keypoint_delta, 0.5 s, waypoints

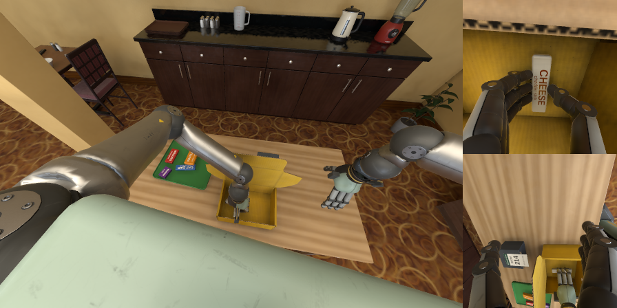R 374 564 225, 2 99 13, -17 14 -98, 126, tips 0 -75 145, 23 74 147, 0 74 147, -23 74 147. L 29 774 212, 1 100 5, -99 0 17, 22, tips 0 21 145, 23 -20 147, 0 -19 146, -23 -19 147. Base. Head 16 56. Camera 801, 0 83 56, 100 0 0

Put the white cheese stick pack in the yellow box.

R499500501500500500500500500 L500502500515500497485500503t500492497i500504498m500504498r500504499 B500500500
